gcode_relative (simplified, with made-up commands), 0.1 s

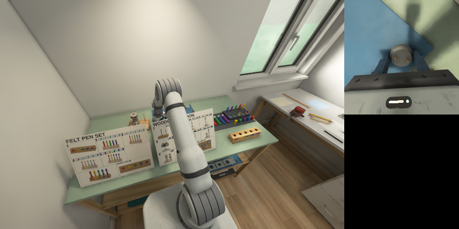R 660 21 22, 0 0 -100, -62 79 0, 56. Base. Camera 3 124 755, 70 -23 -68, -31 -95 0

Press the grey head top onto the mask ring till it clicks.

G91 G1 X0.0 Y0.0 Z0.0 A0.0 B0.0 C0.0 S46.4
